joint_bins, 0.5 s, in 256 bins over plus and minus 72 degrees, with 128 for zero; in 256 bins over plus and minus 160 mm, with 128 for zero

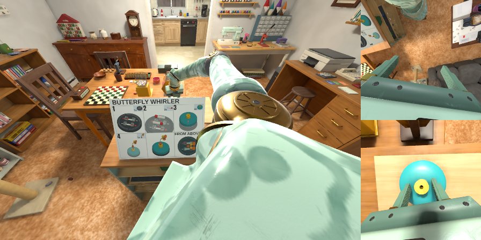R joints 93 72 -124 61 -101 52 30, 445 -683 64, 21 -26 -94, -76 -65 1, 52. L joints 167 45 -107 104 -92 139 -173, 286 219 569, 13 0 -99, -1 100 0, 110. Torso joints 396. Base. Head -63 46. Camera 84 -72 574, 32 -62 -72, -89 -45 0

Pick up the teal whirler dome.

127 128 128 127 129 128 128 31 128 128 128 128 128 128 128 255 128 128 128 128 128 128
